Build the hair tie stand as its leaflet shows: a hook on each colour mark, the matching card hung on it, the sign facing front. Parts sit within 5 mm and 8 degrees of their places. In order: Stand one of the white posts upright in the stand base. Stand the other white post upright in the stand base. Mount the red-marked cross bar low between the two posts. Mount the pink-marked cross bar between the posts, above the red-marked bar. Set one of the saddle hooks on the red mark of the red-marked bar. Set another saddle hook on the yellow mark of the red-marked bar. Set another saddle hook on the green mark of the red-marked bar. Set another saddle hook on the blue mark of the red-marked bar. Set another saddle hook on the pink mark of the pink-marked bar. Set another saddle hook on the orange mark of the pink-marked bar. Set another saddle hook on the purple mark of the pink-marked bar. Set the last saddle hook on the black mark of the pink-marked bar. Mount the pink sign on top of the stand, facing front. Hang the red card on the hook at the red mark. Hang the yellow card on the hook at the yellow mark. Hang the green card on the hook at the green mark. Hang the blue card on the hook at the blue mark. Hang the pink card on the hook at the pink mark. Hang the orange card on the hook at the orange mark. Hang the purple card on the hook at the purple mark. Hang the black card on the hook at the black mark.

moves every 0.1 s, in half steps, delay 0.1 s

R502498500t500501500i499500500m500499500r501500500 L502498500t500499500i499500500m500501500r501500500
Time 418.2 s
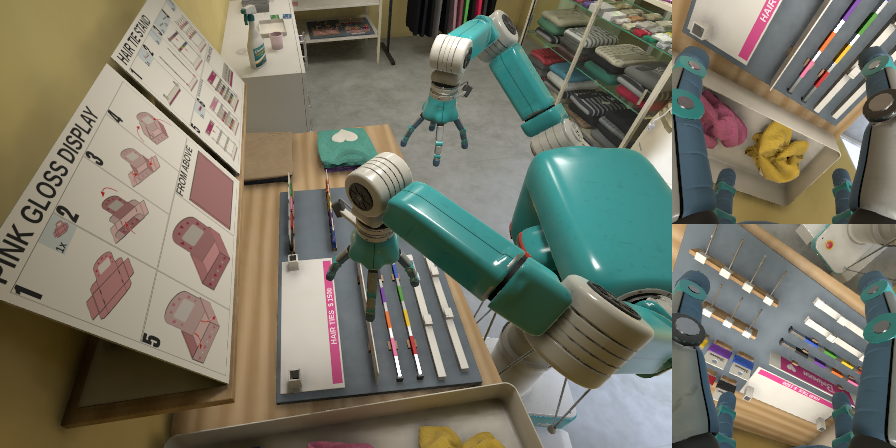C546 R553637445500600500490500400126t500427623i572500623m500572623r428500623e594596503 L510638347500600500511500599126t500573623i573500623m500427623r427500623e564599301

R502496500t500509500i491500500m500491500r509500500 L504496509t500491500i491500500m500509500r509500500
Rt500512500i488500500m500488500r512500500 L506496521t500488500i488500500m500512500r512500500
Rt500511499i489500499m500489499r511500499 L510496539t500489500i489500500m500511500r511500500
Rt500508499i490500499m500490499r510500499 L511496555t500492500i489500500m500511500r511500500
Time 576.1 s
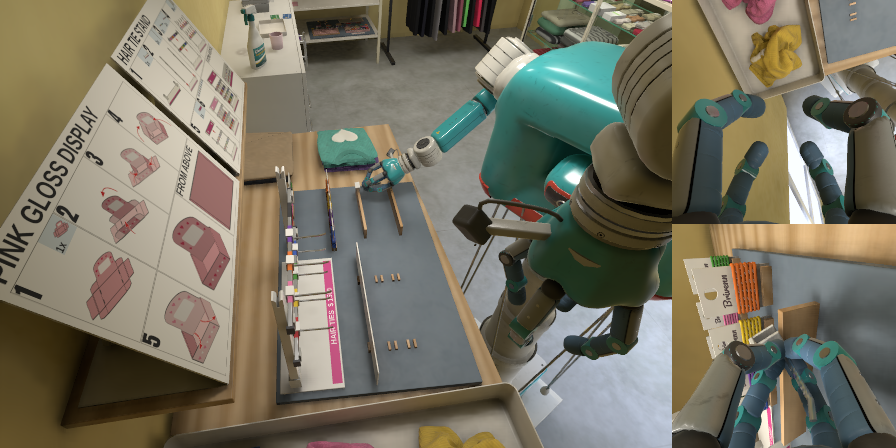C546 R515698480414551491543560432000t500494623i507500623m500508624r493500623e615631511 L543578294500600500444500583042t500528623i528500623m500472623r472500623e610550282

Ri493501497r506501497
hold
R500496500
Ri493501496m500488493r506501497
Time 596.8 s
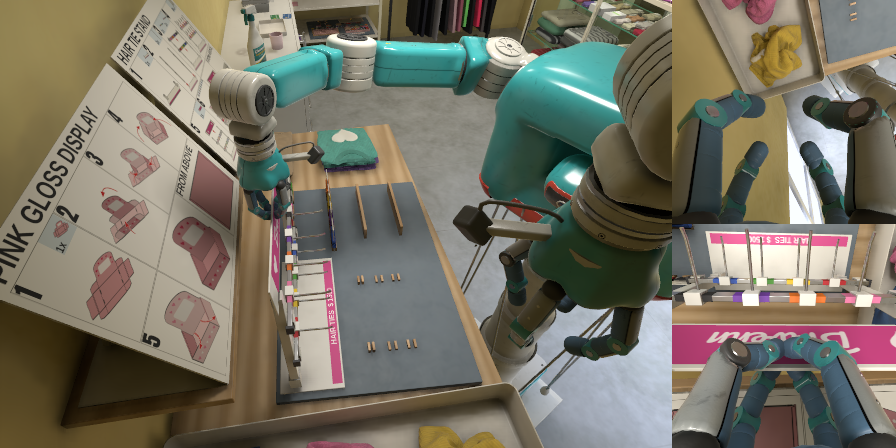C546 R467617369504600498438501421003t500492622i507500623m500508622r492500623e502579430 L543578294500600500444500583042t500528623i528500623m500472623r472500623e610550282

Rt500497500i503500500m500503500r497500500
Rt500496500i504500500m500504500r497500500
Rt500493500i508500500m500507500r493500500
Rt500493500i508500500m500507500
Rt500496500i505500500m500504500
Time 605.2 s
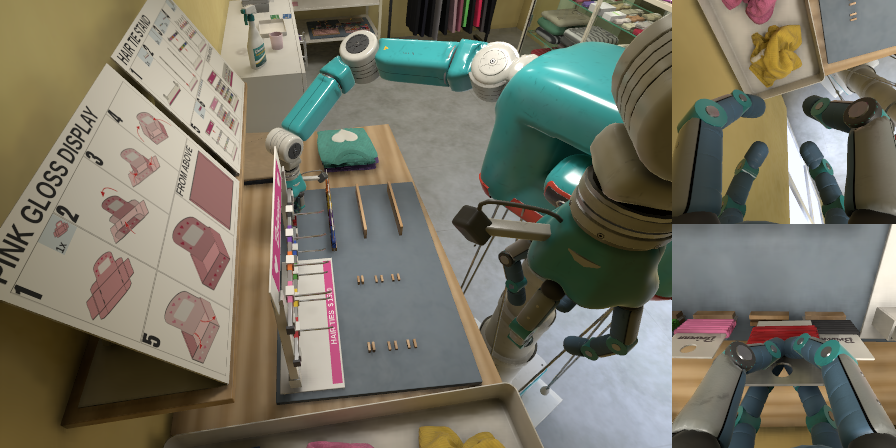C546 R464685438499600501437500423001t500493624i507500623m500507624r492500623e510599485 L543578294500600500444500583042t500528623i528500623m500472623r472500623e610550282

R571484426499500506500e494490491
R570484424499500506500
R570484422499500506500
R567484421499500506500
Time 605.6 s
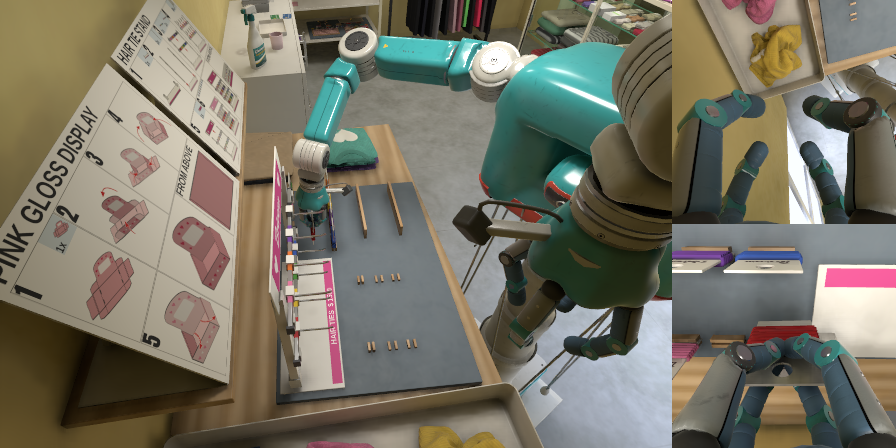C546 R479682423494600500437496423000t500493624i507500623m500507624r492500623e509598483 L543578294500600500444500583042t500528623i528500623m500472623r472500623e610550282

R563484420499500506500
R561486418500500508500
R558486415498500511500
R551488410498500511500
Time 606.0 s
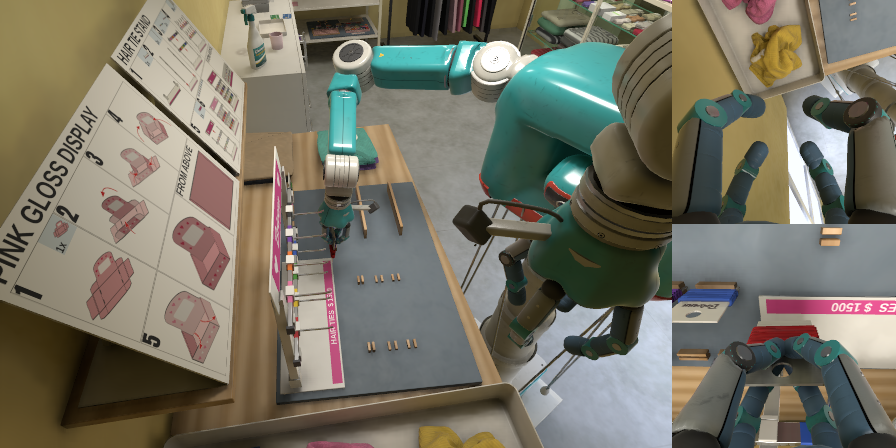C546 R493679405488599500437492423000t500493624i507500623m500507624r492500623e505602473 L543578294500600500444500583042t500528623i528500623m500472623r472500623e610550282

R542488408498500511500e482522414
R531492404498502513500
R520494400499502515500
R508498398499500515500
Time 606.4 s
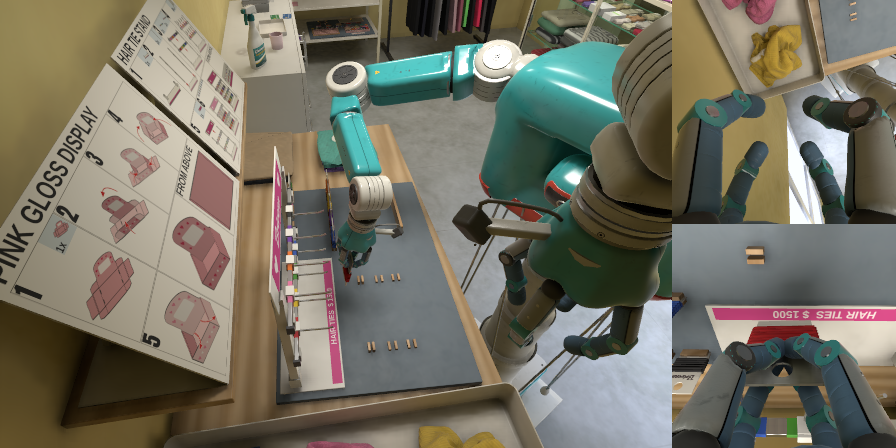C546 R502677385480598499438486423000t500493624i507500623m500507624r492500623e502607455 L543578294500600500444500583042t500528623i528500623m500472623r472500623e610550282

R499500398499500515500
R498504398499500515500
R498506400499500515500
R493506407498498513500
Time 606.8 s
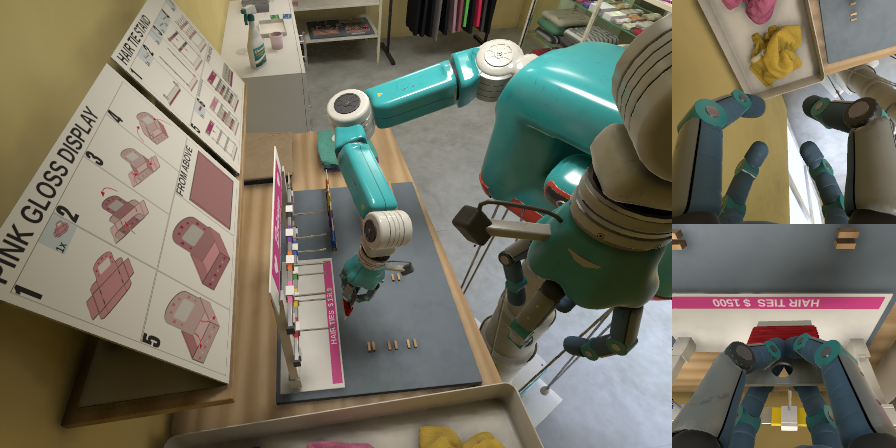C546 R502678363470595498439479423000t500493624i507500623m500507624r492500623e503612432 L543578294500600500444500583042t500528623i528500623m500472623r472500623e610550282

R486508423498498513500
R476508452497500513500
R471506479498500511500e508498480
R481502496e501494494
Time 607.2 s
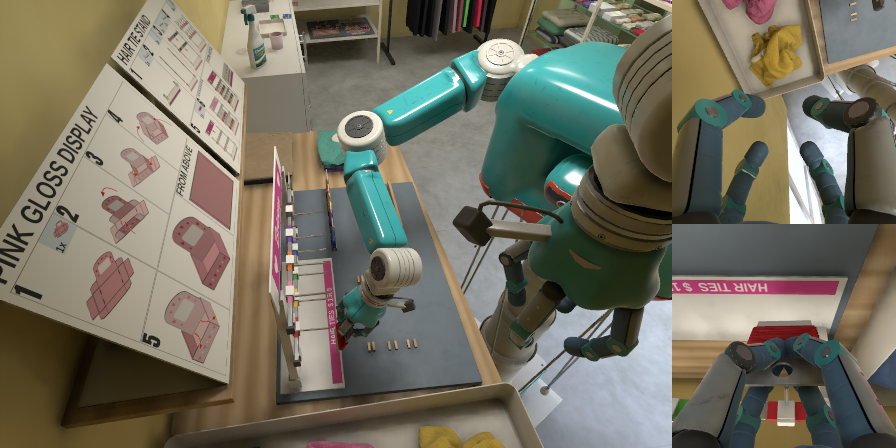C546 R498681346461592497442473423000t500493624i507500623m500507624r492500623e508614417 L543578293500600500444500583042t500528623i528500623m500472623r472500623e610550282

R494498499
R500498502498500500500
hold
hold
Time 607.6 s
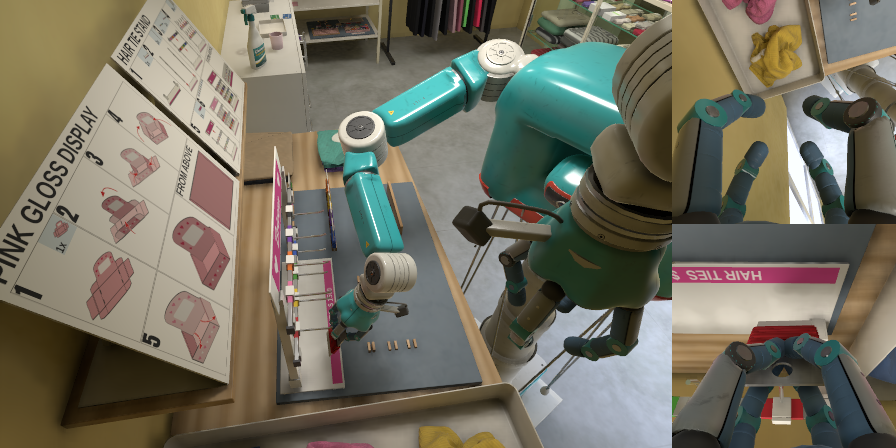C546 R495681345459591497442471423000t500493624i507500623m500507624r492500623e508613416 L543578294500600500444500583042t500528623i528500623m500472623r472500623e610550282

R488494500500502500500
R478494501
R474496501498502502500
R476498501499502504500
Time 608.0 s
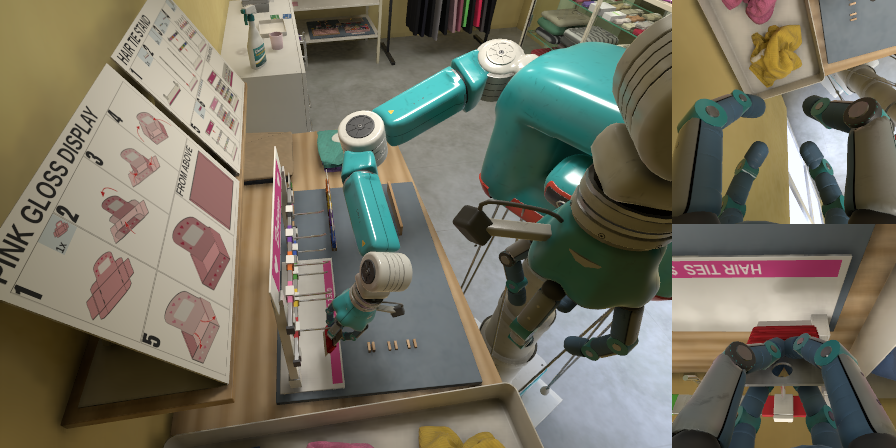C546 R493681345459591497442471424000t500493624i507500623m500507624r492500623e508613416 L543578294500600500444500583042t500528623i528500623m500472623r472500623e610550282

R480500500500500508500t500513491i484499490r516499490
R485502499498500511500t500513492i484499490m500483490r516499491
R487500498498500513500i484499490r516499491
R485498499499500515500i484499490r516499490
